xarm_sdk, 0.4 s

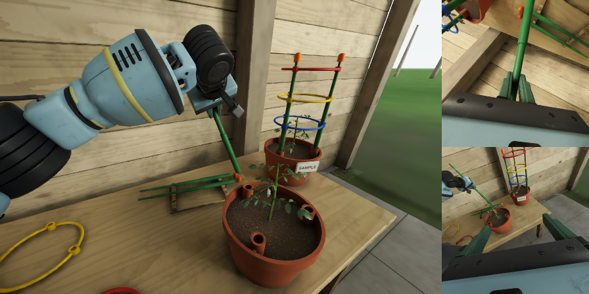R 235 -396 1202, 88 21 -43, 24 -97 2, 110. L 723 76 1061, 76 7 -65, -37 87 -34, 15. Base. Head 6 26. Camera 252 9 1181, 89 9 -44, 10 -100 0
right.set_servo_cartesian([235.3, -395.5, 1202.0, 177.5, -64.6, 16.0])
right.set_gripper_position(850)
left.set_servo_cartesian([723.5, 76.4, 1060.6, -152.5, 42.8, -137.5])
left.set_gripper_position(113)
base.move(0.0, 0.0, 0.0)
head.move(5.7, 26.4)

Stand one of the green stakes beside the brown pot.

right.set_servo_cartesian([235.2, -395.6, 1201.8, 177.5, -64.6, 16.0])
left.set_servo_cartesian([679.2, -10.5, 1095.6, -170.9, 53.7, -165.0])
left.set_gripper_position(0)
